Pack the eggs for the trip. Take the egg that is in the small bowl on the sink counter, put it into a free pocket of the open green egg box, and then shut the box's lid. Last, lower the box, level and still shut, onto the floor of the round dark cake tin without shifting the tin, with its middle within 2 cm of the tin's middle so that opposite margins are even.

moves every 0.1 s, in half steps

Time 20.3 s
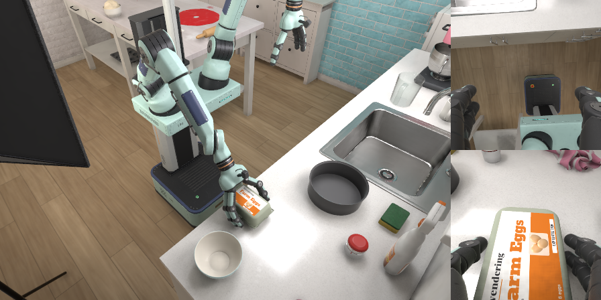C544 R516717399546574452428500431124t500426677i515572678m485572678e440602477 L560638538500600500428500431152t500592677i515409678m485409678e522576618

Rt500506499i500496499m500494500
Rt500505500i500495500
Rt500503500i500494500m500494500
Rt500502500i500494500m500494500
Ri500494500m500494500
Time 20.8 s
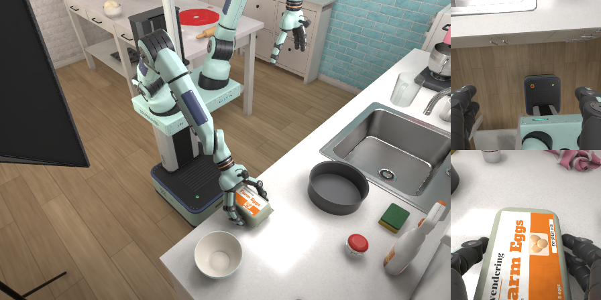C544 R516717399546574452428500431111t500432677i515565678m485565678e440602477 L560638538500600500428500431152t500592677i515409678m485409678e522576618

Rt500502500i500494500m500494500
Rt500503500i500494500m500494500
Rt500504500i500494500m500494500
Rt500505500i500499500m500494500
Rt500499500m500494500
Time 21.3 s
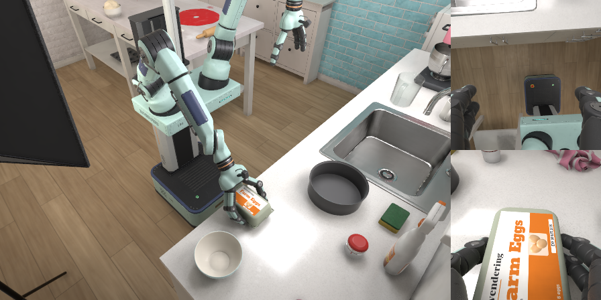C544 R516717399546574452428500431100t500435676i515561678m485555678e440602477 L560638538500600500428500431152t500592677i515409678m485409678e522576618

Rt500499500m500494500
Rm500495500
Rt500506500i500497500m500498500
Rt500513500i500492500m500494500
Rt500518500i500488500m500489499
Rt500518500i500486500m500487499
Rt500518500i500485500m500485499
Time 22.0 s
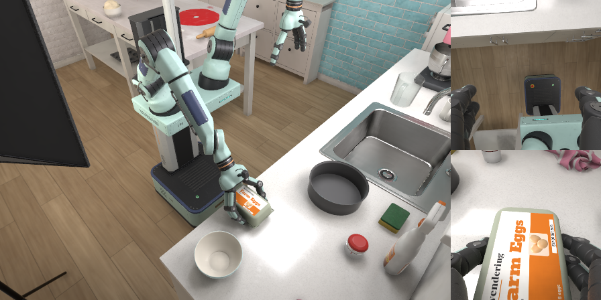C544 R516717399546574452428500431096t500437676i515560677m485552678e440602477 L560638538500600500428500431152t500592677i515409678m485409678e522576618

Ri500485500m500486499
Rt500518500
hold
R500496500
R500482500
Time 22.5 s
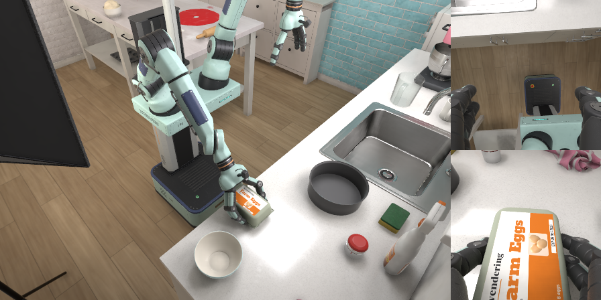C544 R516717399546574452428500431095t500437676i515559678m485551678e440602477 L560639538500600500428500431152t500592677i515409678m485409678e522576618

R500464500
R500442500
R499428502
R502418501
R505414503
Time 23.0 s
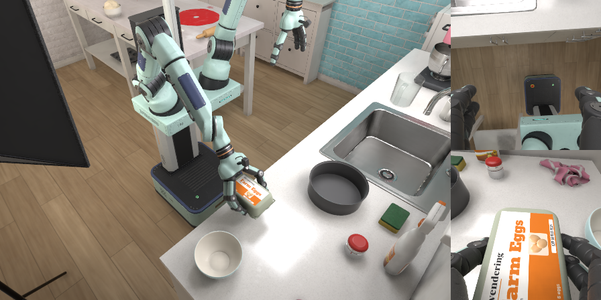C544 R516702399547574452428500431095t500437676i515559678m485551678e438595484 L560638538500600500428500431152t500592677i515409678m485409678e522576618

R524420506500498500500
R549432510500496500500
R573462516499494502500
R589484520499492502500
R595496521500492500500
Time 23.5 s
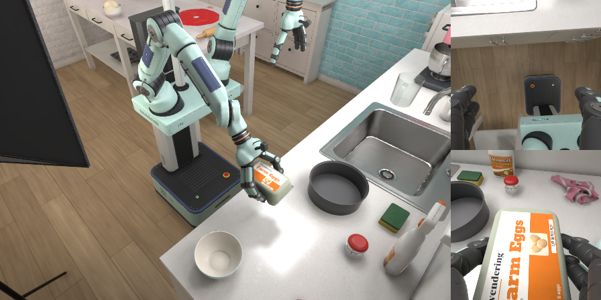C544 R530689402548574454431500428095t500438676i515559678m485551678e446593492 L560638538500600500428500431152t500592677i515409678m485409678e522576619

R595498521500492500500
R594500523500492500500
R594500523500492500500
R595500521498492499500
R595500521498492499500
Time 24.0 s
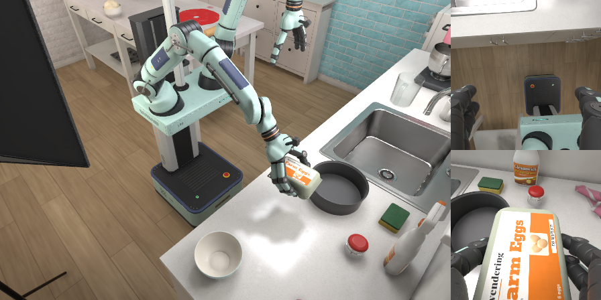C544 R558689408552575458437500422094t500438677i515558678m485551678e462601495 L560638538500600500428500431152t500592677i515409678m485409678e522576619

R595500521501492498500
R593498521501490498500
R593498521498490499500
R592500522498492499500
R591502524499492497500
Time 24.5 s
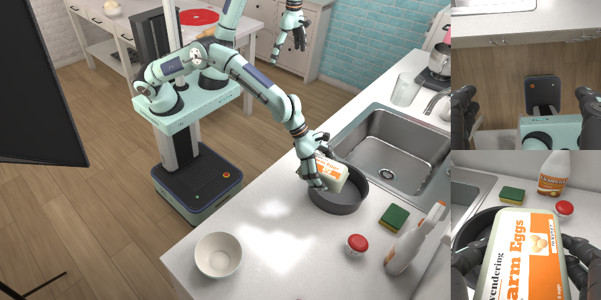C544 R583689414555575462443500418094t500438677i515558678m485551678e477616496 L560638538500600500428500431152t500592677i515409678m485409678e522576619

R586504521499494497500
R571512515500496500500
R559520513500496500500
R544522507
R533518506
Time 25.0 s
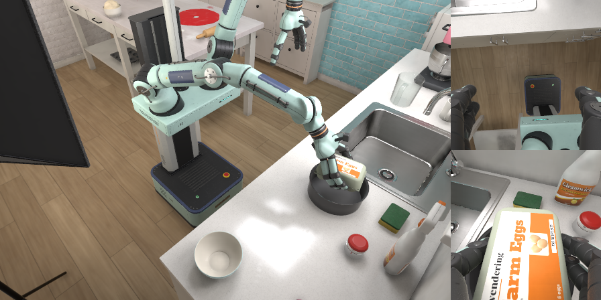C544 R599694418556575464446500416094t500438677i515558678m485551678e488635495 L560639538500600500428500431152t500592677i515409678m485409678e522576619

R516510504499500497500
hold
hold
R500496500
hold
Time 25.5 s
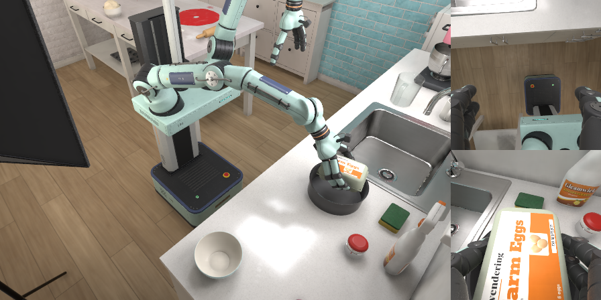C544 R601695418556574464446500416094t500438677i515558678m485551678e489638495 L560638538500600500428500431152t500592677i515409678m485409678e522576618

hold
R500514500
R500532500
R500544500
R500540500
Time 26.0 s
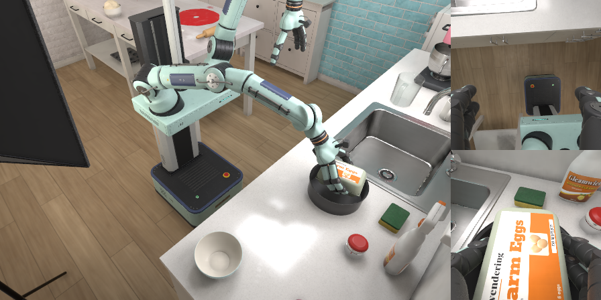C544 R601701418556574464446500416094t500438677i515558678m485551678e490640494 L560639538500600500428500431152t500592677i515409678m485409678e522576619

R497538501
R497538501
R500540500
R500538500
R499530502
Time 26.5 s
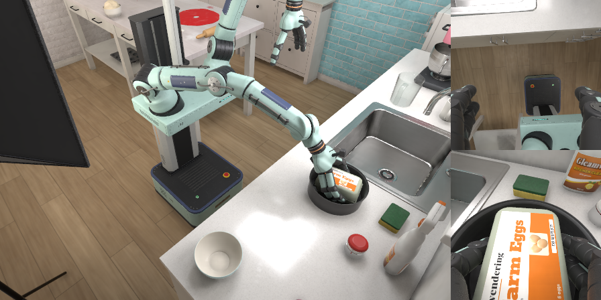C544 R601712418556574464446500416094t500438677i515558678m485551678e491643494 L560639538500600500428500431152t500592677i515409678m485409678e522576619

R500522500
R500518500
R500516500t500513500i500490500m500490500
R500508500t500504500i500497500m500497500
Rt500499500i500501500m500501500
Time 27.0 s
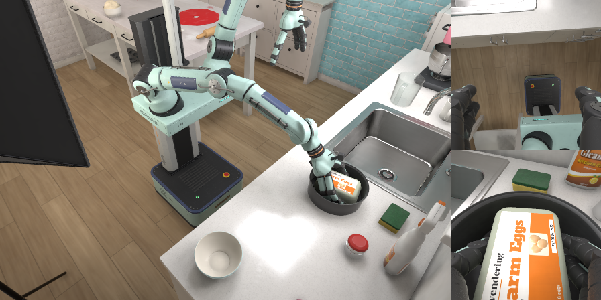C544 R601716418556574464446500416095t500438676i515559678m485551678e491646494 L560638538500600500428500431152t500592677i515409678m485409678e522576618

hold
hold
Rt500499500i500501500m500501500
Rt500498500i500502500m500503500
Rt500494500i500506500m500509500
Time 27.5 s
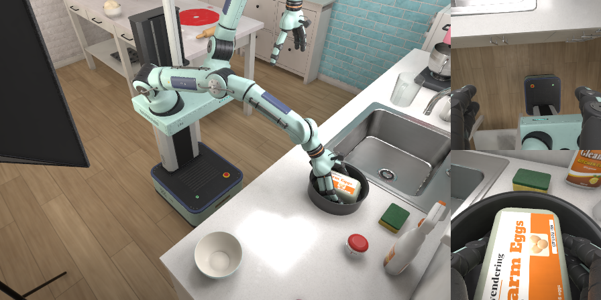C544 R601716418556574464446500416101t500435676i515562678m485555678e491646494 L560638538500600500428500431152t500592677i515409678m485409678e522576618

Rt500492500i500510500m500515500
Rt500491500i500510500m500515500
Rt500495500i500505500
Rt500499500
Rt500502500
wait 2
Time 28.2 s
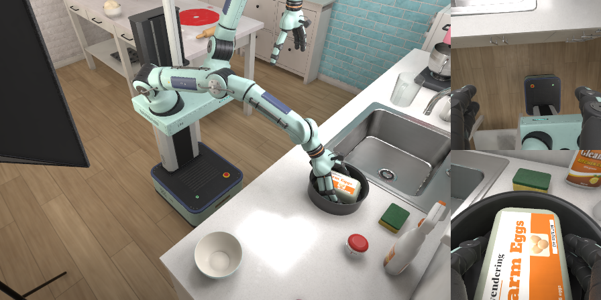C544 R601716418556574464446500416121t500428677i515572678m485571678e491646494 L560638538500600500428500431152t500592677i515409678m485409678e522576619

hold
R498480499
R497460501
R496444503
R494442506
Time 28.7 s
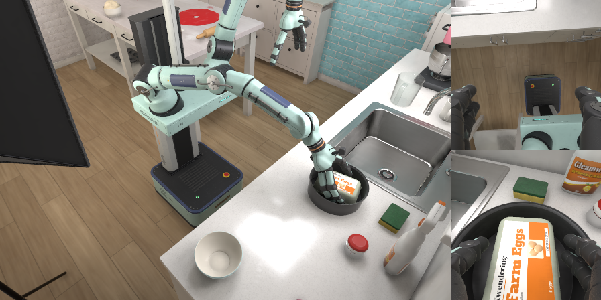C544 R600708418557574464446500416121t500428677i515572678m485571678e490642494 L560638538500600500428500431152t500592677i515409678m485409678e522576618

R488430510
R477424517
R460418524
R449420532
R445428534
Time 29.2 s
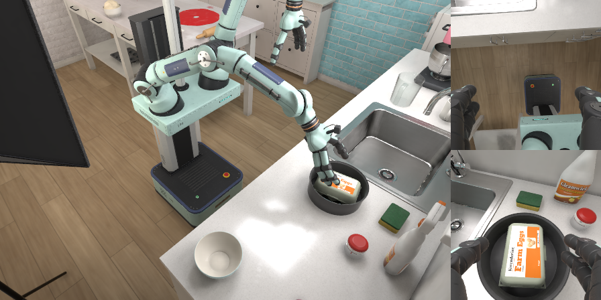C544 R591688424557574464446500416121t500428677i515572678m485571678e483621500 L560638538500600500428500431152t500592677i515409678m485409678e522576618

R451440533
R462454525
R474468515
R487486507
hold
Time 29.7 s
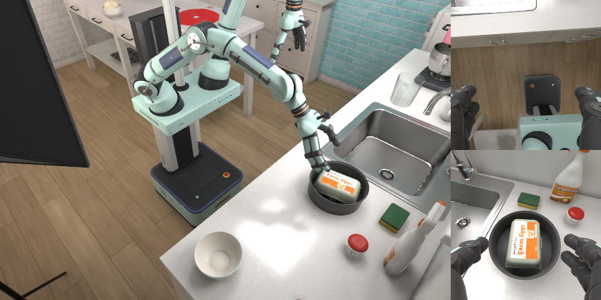C544 R584679429557574464446500416121t500428677i515572678m485571678e475607505 L560638538500600500428500431152t500592677i515409678m485409678e522576618

R500500500
hold
hold
hold
hold
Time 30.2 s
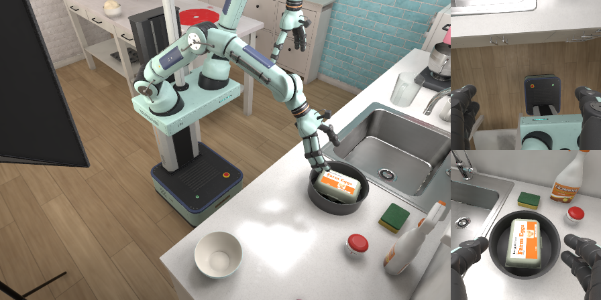C544 R584679429556574464446500416121t500428677i515572678m485571678e475607505 L560638538500600500428500431152t500592677i515409678m485409678e522576619

hold
hold
hold
hold
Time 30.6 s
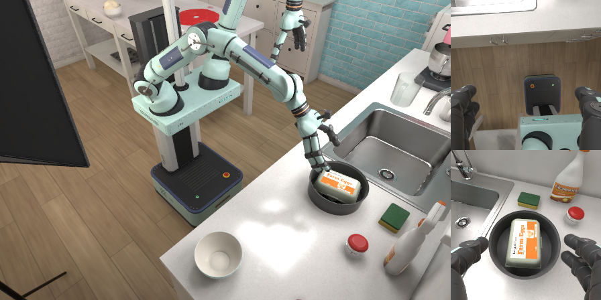C544 R584679429556574464446500416121t500428677i515572678m485571678e475607505 L560638538500600500428500431152t500592677i515409678m485409678e522576619

hold
hold
hold
hold
hold
hold
R500500500
done
